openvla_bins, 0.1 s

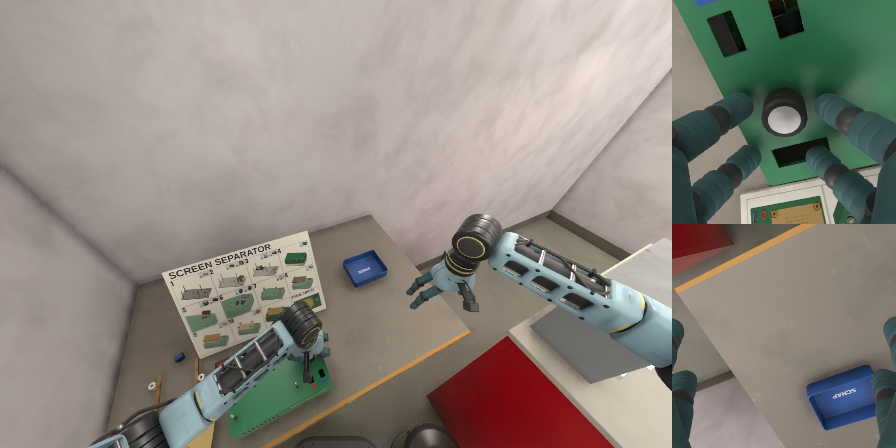R 257 185 560, 0 73 68, -100 0 0, 112, tips 19 -66 131, 19 66 131, -19 66 131, -19 -66 131. L -74 360 637, -1 68 73, -99 7 -8, 35, tips 19 25 131, 19 -25 131, -19 -23 131, -19 22 131. Base. Head 0 43. Camera 785, 0 -73 -68

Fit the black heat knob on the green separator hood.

128 128 128 128 128 128 255 128 128 128 128 128 128 128 128 128 128 128 128 128 129 128 128 128 128 73 128 128 128 128 128 128 128 128 128 128 128 128 128 128 128 128 128
